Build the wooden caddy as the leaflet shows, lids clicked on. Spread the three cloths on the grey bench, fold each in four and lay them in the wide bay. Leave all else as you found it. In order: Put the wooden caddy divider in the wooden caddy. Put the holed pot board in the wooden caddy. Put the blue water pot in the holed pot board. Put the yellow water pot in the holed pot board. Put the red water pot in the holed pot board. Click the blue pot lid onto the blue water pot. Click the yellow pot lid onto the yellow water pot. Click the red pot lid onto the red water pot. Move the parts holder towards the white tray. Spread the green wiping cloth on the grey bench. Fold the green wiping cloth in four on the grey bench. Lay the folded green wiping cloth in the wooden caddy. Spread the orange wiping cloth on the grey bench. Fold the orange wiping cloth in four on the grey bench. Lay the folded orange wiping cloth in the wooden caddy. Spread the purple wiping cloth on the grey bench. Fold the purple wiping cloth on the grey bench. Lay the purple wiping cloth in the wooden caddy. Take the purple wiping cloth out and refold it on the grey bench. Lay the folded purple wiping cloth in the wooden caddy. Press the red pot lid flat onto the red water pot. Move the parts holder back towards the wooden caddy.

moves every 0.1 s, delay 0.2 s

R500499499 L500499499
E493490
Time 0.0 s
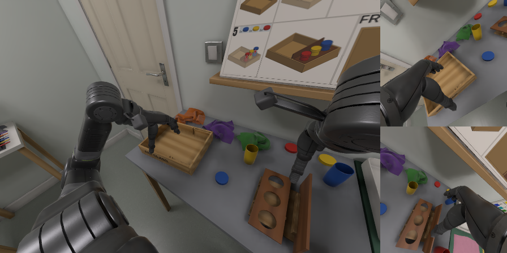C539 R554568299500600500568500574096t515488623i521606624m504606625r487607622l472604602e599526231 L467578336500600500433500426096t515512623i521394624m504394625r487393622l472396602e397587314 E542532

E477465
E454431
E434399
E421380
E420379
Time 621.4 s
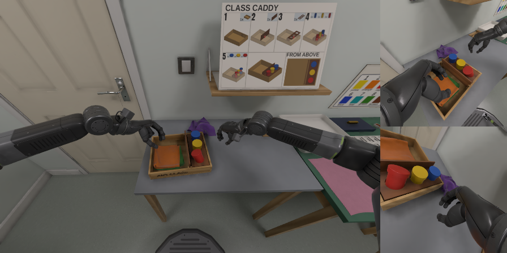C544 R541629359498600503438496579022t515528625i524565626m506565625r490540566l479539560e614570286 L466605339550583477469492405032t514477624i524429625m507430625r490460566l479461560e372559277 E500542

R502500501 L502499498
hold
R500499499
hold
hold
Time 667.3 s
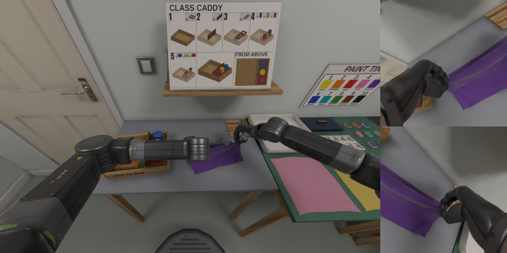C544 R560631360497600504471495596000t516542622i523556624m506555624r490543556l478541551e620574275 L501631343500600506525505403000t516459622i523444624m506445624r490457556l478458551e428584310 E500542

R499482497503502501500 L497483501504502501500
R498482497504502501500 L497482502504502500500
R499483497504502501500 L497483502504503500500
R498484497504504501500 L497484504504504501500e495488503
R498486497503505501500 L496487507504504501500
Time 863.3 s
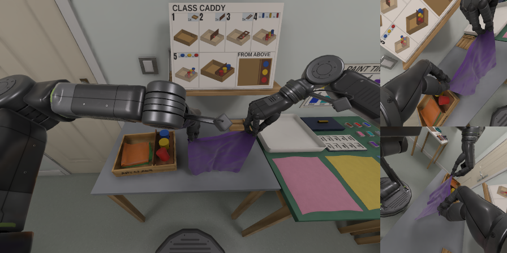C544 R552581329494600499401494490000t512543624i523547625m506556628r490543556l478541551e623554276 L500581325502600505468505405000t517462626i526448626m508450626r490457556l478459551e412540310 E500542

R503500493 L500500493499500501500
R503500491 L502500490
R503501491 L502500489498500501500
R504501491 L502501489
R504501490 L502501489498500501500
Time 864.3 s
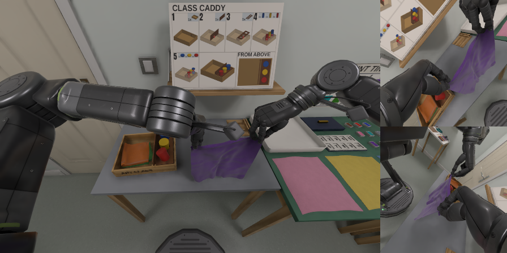C544 R555582321495600500401495491000t512543624i523547625m506555627r490543556l478541551e627554269 L503582317500600501468501405000t516462626i526448626m508450626r490457556l478459551e417539312 E500542

R504501486 L504502485497500501500
R505501486 L504501484497500501500
R505501485 L504501484497501501500
R505501485 L504501484497501501500
R505501485 L505502483497500501500
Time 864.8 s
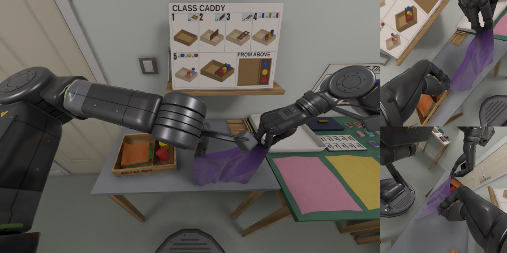C544 R557583315495600500401495491000t512543624i523547625m506555627r490543556l478541551e629554262 L505583310499600497469496405000t516462626i526448626m508450626r490457556l478459551e422537313 E500542

R504502485 L505503483
R504504486 L504505485498500501500
R503510490 L502510490
R501515494 L500515494498501501500
R500519497 L499518496
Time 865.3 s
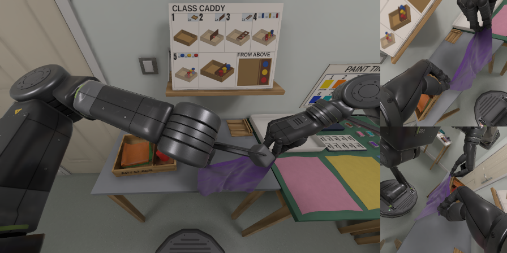C544 R560584308495600500401495491000t512543624i523547625m506555627r490543556l478541551e632554255 L508584303498600493469493405000t516462626i526448626m508450626r490457556l478459551e429537314 E500542

R499519497 L498519496499500500500
R500519496500501499500 L498520496499500500500
R500518498 L499519497
R499513506 L498513505
R498506515502501500500 L497506513501500500500
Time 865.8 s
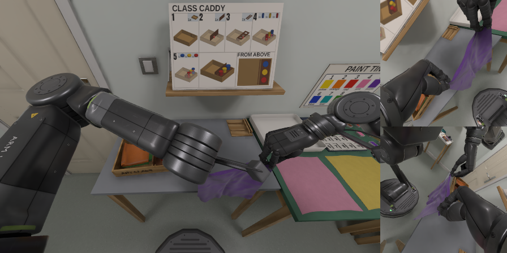C544 R560592305495600500401495491000t512543624i523547625m506555627r490543556l478541551e633555251 L509592300497600491469491405000t516462626i526448626m508450626r490457556l478459551e431542315 E500542

R497502519 L496502519502500499500
R497501520502501500500e496499514 L495501520503500499500
R498502520503501500500 L495501519
R498501520 L496501519502501499500
R498502520502501499500 L496502519503501499500
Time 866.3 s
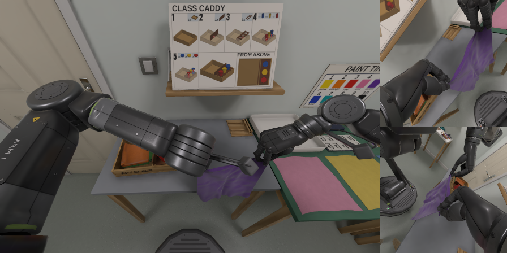C544 R559596311495600501401495491000t512543624i523547625m506555627r490543556l478541551e632556256 L508596307497600493469493405000t516462626i526448626m508450626r490457556l478459551e427545315 E500542

R498501520502501499500 L496502519503500499500e491500498
R498502520503501500500 L495502519502500499500
R497502519503501500500 L496501519502500499500
R497502519503501500500 L496502518503500499500
R498502519503501499500 L496503518
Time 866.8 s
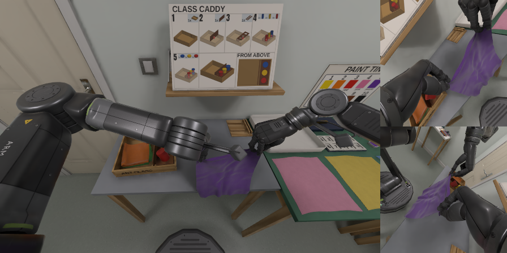C544 R559597322495600505401495491000t512543624i523547625m506555627r490543556l478541551e629557263 L507597317499600497468497405000t516462626i526448626m508450626r490457556l478459551e422546314 E500542

R498504518504501500500 L496505517502500500500
R498507516505501500500 L496506517502500500500
R498508515506501500500 L496507516502500499500
R499507516506501500500 L495508516502500499500
R499507516506501500500 L495508515
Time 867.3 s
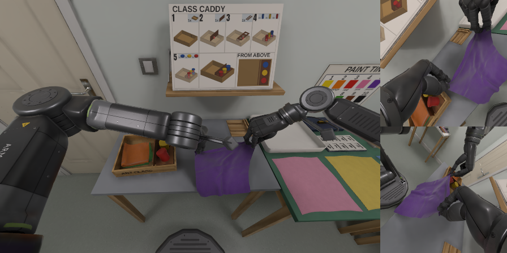C544 R558600331494599511401495491000t512543624i523547625m506555627r490543556l478541551e627559268 L506599326500600501469501405000t516462626i526448626m508450626r490457556l478459551e419548313 E500542

R498507515506501500500 L496508515502501500500e496503499
R498507514505501500500 L496507515e496502499
R499508514505501500500 L496507514502500499500e496504499
R499509512505501500500e498500504 L496509512
R499511511504501500500 L496511511
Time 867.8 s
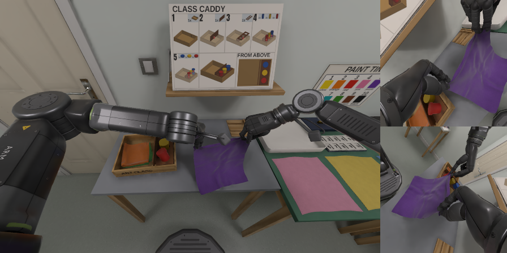C544 R557603339493598520401495491000t512543624i523547625m506555627r490543556l478541551e625561271 L505603334501600504468504405000t516462626i526448626m508450626r490457556l478459551e417550313 E500542

R499511510504501500500 L496511510
R499512509 L497511509
R500510508503501500500 L497511509
R500510508503501500500 L497511508
R499510508503502500500 L496510507
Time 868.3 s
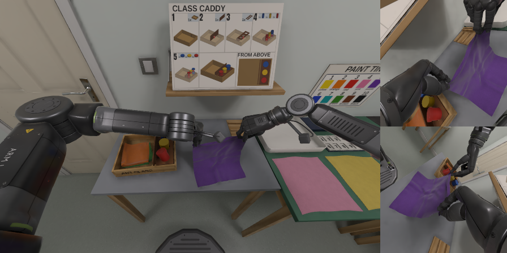C544 R556608345493596526401495491000t512543624i523547625m506555627r490543556l478541551e624562273 L505608340502600505468505405000t516462626i526448626m508450626r490457556l478459551e416553313 E500542

R499509508503501499500 L496509507
R500508507503501499500 L497509507
R500508506503501500500 L497509507
R500508506 L497508506
R500506505502501500500 L497507505
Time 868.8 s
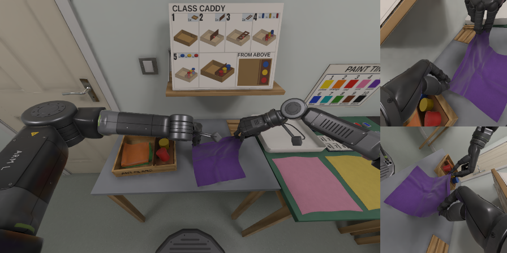C544 R556613349493595531401496491000t512543624i523547625m506555627r490543556l478541551e623564275 L504613344502600505468505405000t516462626i526448626m508450626r490457556l478459551e416556312 E500542

R500503503
R500501501
hold
hold
hold
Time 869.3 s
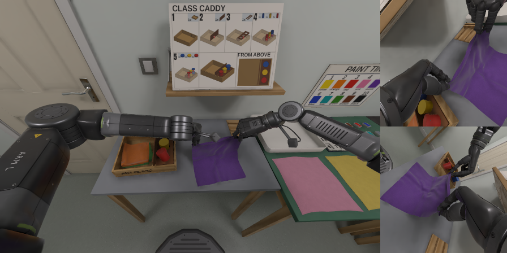C544 R556616352493594533401495491000t512543624i523547625m506555628r490543556l478541551e622566275 L504616347502600505468505405000t516462626i526448626m508450626r490457556l478459551e416558312 E500542

R500502500 L498503498
R500505501499500500500 L498506497500499501500
R500508501 L498509496500498501500
R500508501499500500500 L499510496500498500500
R500509501499499499500 L499510495500498500500
R499510501 L499510495500498500500e504503501
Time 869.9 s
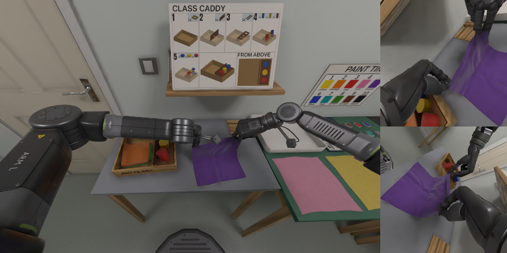C544 R556618352492594532401495490000t512543624i523547625m506555627r490543556l478541551e622567276 L504618346501600505470505405000t516462626i526448626m508450626r490457556l478459551e417559313 E500542

R499511500499499500500 L499511495500498500500
R500510499 L499512493501498500500
R501508495499500499500 L500510490501498500500
R501507490498500499500 L500508487502499500500
R502506487 L500507485503500500500
